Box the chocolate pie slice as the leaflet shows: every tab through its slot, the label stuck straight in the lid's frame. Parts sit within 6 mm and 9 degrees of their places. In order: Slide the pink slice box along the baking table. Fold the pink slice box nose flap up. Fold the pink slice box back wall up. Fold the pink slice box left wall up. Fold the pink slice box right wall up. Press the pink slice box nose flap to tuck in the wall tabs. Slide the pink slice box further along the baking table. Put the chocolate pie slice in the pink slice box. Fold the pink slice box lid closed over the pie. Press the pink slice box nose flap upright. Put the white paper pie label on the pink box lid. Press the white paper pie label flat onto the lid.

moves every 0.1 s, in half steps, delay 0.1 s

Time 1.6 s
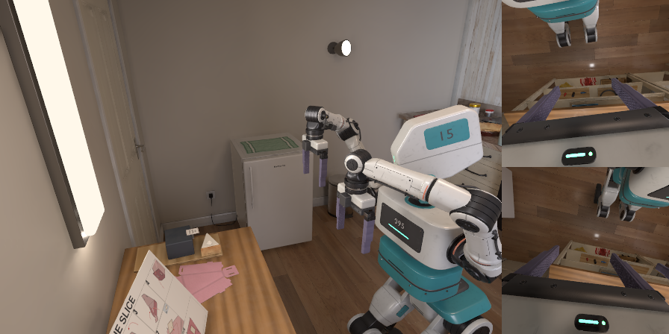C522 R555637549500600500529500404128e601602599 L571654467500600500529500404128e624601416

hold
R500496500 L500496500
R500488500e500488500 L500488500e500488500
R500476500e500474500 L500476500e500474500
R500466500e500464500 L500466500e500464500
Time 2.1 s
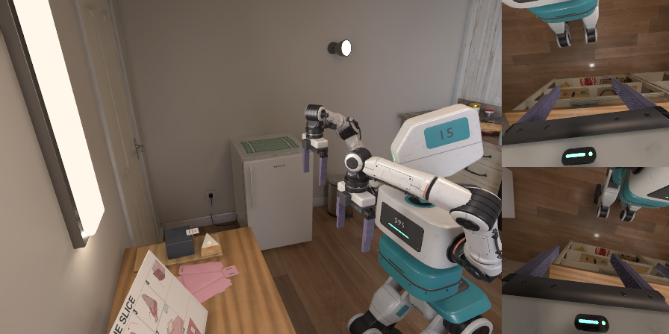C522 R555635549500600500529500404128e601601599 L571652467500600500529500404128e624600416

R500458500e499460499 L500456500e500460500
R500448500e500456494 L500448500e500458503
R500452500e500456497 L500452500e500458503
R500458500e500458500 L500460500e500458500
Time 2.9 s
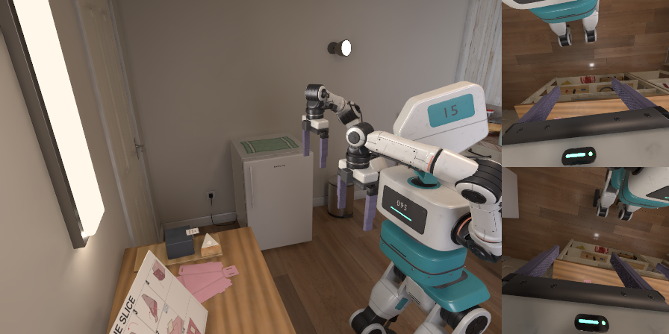C522 R555616549500600500529500404128e601583598 L570633467500600500529500404128e624582416

R500462500e501460501 L500462500e500460500
R500462500e500460500 L500460500e500460500
R500460500e500460500 L500460500e500460500
R500462500e500460500 L500462500e500460500
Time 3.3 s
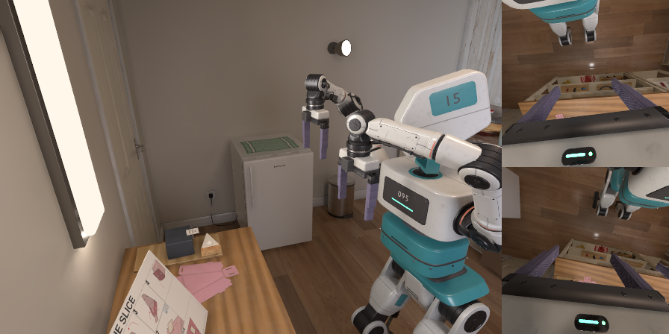C522 R555607549500600500529500404128e601574598 L571624467500600500529500404128e624573416

R500462500e500460500 L500462500e500460500
R500458500e500460500 L500458500e500460500
R500460500e500460500 L500460500e500460500
R500464500e500460503 L500464500e499460499
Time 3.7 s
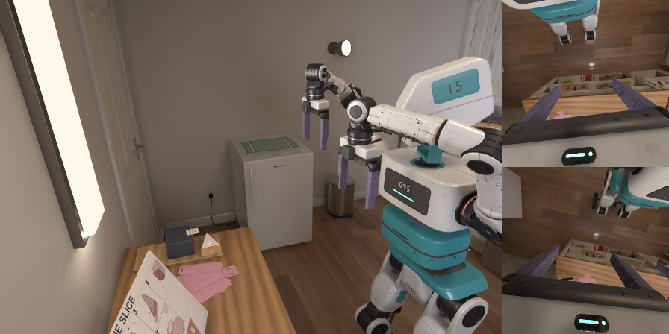C522 R555600549500600500529500404128e601565598 L570616467500600500529500404128e624564416

R500470500e500462506 L500470500e500460497
R500478500e500472506 L500478500e500470497
R500490500e500486503 Le500486497
hold
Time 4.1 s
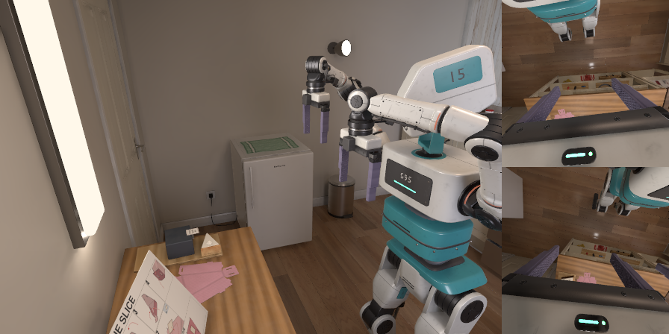C522 R555593549500600500529500404128e601557599 L571609467500600500529500404128e624556416

hold
hold
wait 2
R498500504500504500500
R495502512499510501500
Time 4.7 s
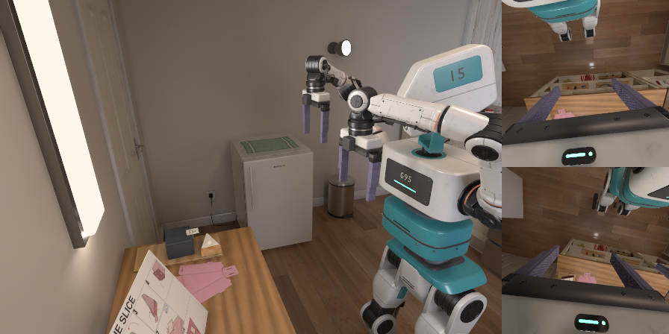C522 R555593549500600500529500404128e601557599 L571609467500600500529500404128e624556415

R493504522498518504500
R492504531497524505500
R490506541497532505500e509520532
R489512547495538507500e509528537
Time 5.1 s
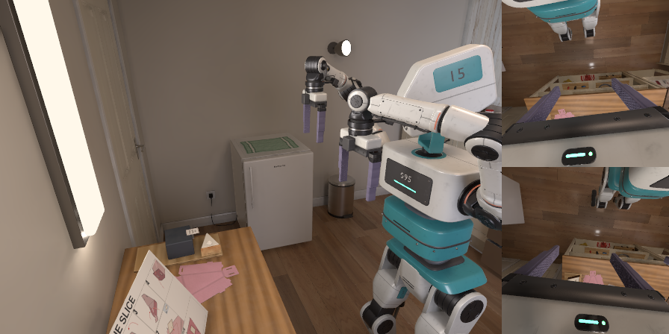C522 R554594553497600499516499401128e603558602 L571609467500600500529500404128e624556415

R485516553495544507500e515532541
R484520557493550507500e516536545
R484526560490554506500e516542548
R483532563490558506500e515550551
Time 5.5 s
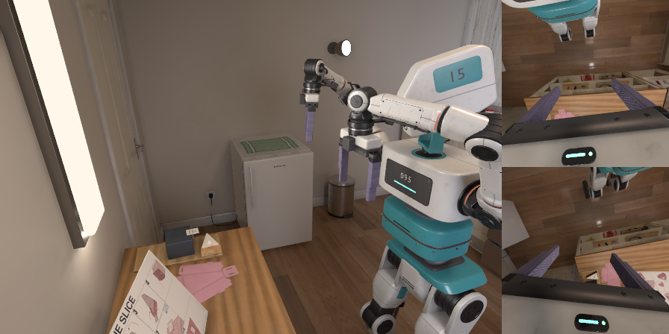C522 R551597564492600496483494402128e606565612 L571609467500600500529500404128e624556416

R482538561487562506500e514556549
R482546556486564505500e510564547
R480552550484566503500e504572544
R476556540481566503500
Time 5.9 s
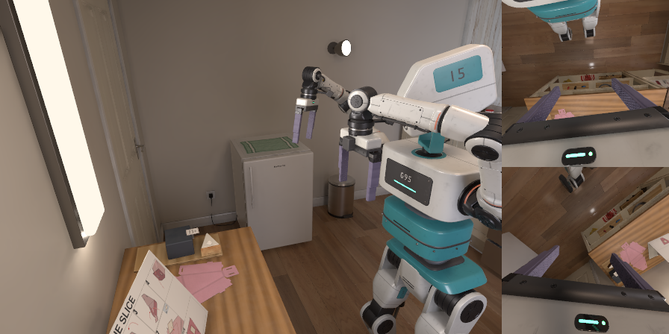C522 R547606578484598491441483421128e609578623 L571609467500600500529500404128e624556415

R474560528479566503500
R474562515477564501500
R469564501476562500500
R467562487473560500500
